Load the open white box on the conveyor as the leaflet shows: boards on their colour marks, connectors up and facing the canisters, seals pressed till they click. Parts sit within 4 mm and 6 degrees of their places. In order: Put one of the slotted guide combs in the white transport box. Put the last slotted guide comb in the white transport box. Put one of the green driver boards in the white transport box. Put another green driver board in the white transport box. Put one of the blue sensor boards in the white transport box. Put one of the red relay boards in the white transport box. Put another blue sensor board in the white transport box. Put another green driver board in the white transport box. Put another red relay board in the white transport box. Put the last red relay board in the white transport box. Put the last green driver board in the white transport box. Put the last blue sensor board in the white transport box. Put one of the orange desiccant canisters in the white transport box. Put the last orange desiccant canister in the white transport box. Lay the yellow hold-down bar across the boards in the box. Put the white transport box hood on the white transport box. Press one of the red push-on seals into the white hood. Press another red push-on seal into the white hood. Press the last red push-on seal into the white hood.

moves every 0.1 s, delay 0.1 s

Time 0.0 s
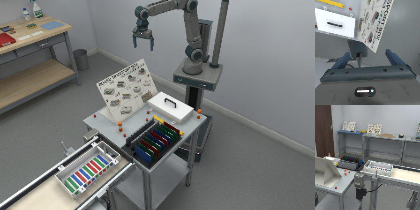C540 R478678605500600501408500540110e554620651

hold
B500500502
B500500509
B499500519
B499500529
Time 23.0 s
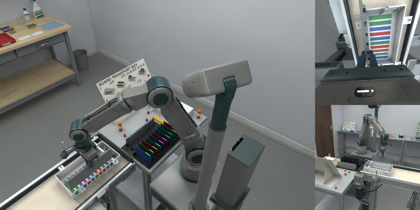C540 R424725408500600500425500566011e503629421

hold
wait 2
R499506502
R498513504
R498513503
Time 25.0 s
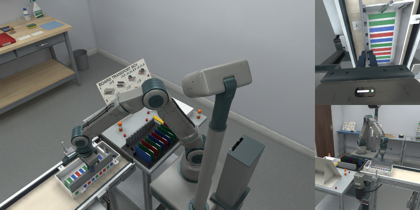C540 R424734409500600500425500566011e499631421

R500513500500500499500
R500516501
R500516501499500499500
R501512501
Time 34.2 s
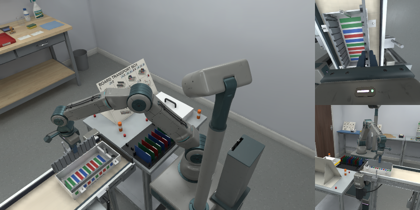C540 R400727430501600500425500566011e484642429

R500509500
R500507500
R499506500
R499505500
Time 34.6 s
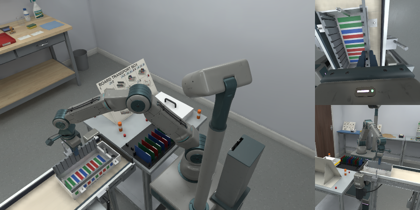C540 R401731430501600500425500566011e484643429

R498504500
R499504500
R500505500
hold
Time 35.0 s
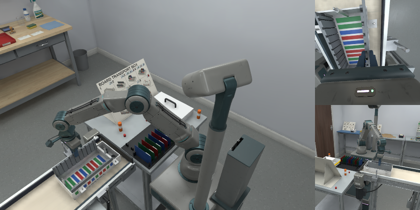C540 R400733430501600500425500566011e482644429

hold
R500499500
hold
R500500500
R500506500
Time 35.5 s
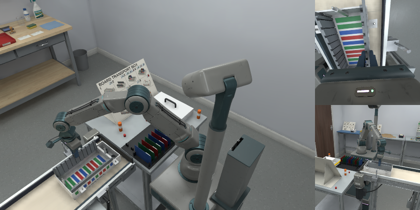C540 R400734430501600500425500566011e482644429

R501512500501500501500
R501516500
R501515500500500501500
R500513501500500501500
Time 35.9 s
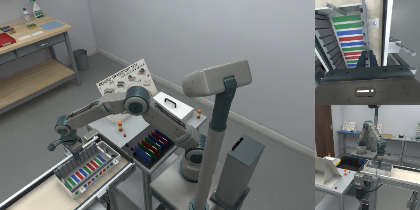C540 R400740430500600501425499566011e481645429

R500509501
R500504500
R500501500500500500511
hold
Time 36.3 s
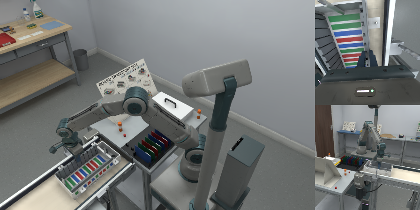C540 R400743430499600501425498566013e480646429

hold
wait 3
R500491500
R500482500
R501479500
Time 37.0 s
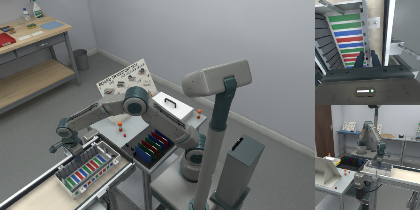C540 R400742430499600501425499566022e481646429

R504480501500502500500
R512476505500507500500
R524471509500513500500
R540476514500521500500e536472495
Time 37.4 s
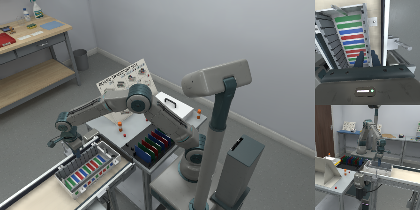C540 R402732431499600501428498570022e485641429

R551486517499527500497
R556496519499530500500
R558502521499531499500
R558507521499532499500
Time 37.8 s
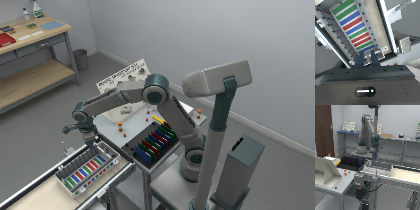C540 R423726437499600501459498591019e503629427

R557509520500532499500
R557509520500531499500
R557509520499531499497
R556510520499530500497
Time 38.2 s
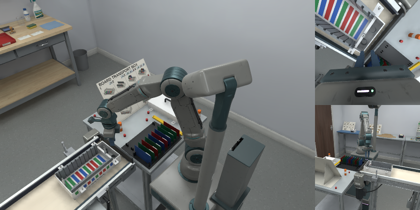C540 R448729446499600501506499600019e520622427

R553512519500529500500
R549513517500527499500
R544515516500524499500
R535518513500519499500
